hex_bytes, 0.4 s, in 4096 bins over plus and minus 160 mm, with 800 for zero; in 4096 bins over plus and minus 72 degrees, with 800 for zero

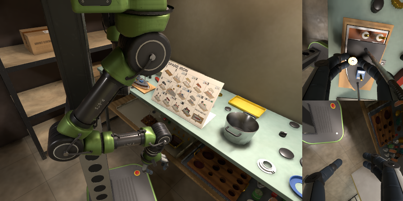R 63 773 514, 29 95 10, 89 -31 33, 49, tips 0 -34 146, 12 32 147, -12 32 147. L -91 721 1282, -1 100 -1, 70 1 72, 18, tips 0 20 145, 12 -16 146, -12 -15 146. Base. Camera 775, 3 59 81, 100 -4 0

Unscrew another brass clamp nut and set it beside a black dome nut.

8008008008008008009B78008008008008008008008008007FD7F97FA7FE805BD5E718007DE80E80082780E800836801800800800
